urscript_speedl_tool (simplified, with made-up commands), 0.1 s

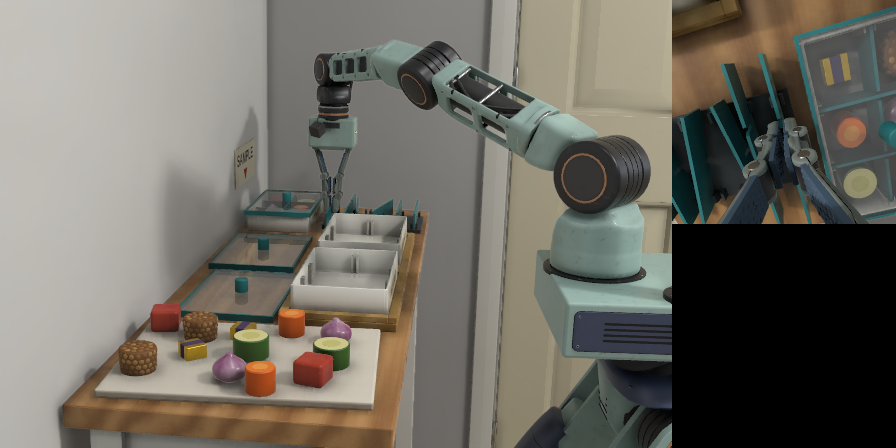R -4 411 1851, -1 100 -1, -99 -1 14, 2. Base. Camera 459, 0 24 97, 100 -1 0

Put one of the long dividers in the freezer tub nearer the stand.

speedl(in_tool([0.000, 0.000, -0.049, 0.00, 0.00, 0.00]), a=5)
rq_move(255)
set_base([0.000, 0.000, 0.00])
